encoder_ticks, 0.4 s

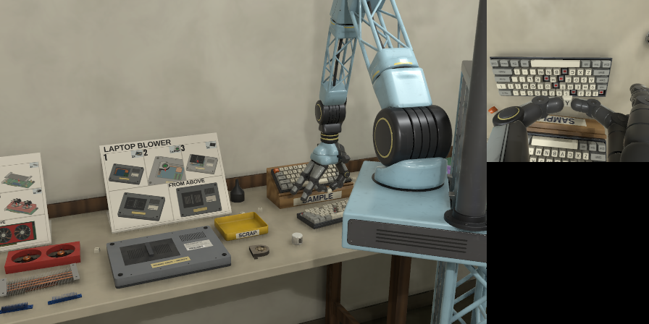R joints 61 38 0 123 -2 19 -103, 323 -467 98, 0 -1 -100, 72 69 -1, 11, tips 0 -19 157, 30 114 166, 0 15 160, -30 118 163. Torso joints 592. Base. Camera 43 1181 744, 32 -90 -31, -94 -33 -2
2739,2485,2052,3443,2030,2262,880,11,0,-19,157,30,114,166,0,15,160,-30,118,163,592,0,0,2048

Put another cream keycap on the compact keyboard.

2633,2490,1928,3442,2254,2272,1237,7,0,-18,157,30,113,166,0,13,159,-30,117,163,592,0,0,2048
